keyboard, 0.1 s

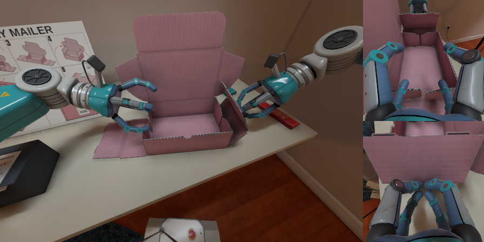R 168 238 266, -74 67 -8, 41 54 74, 10, tips 0 -12 121, 11 0 121, 0 11 121, -11 0 121. L -91 200 240, 95 31 3, 24 -67 -70, 89, tips 0 51 123, 51 0 123, 0 -51 123, -51 0 123. Base. Head 2 46. Camera 312, -2 72 69, 100 3 0

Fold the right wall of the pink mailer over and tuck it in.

R> a4 r2 z39 thumb 0 -3 0 L> z10
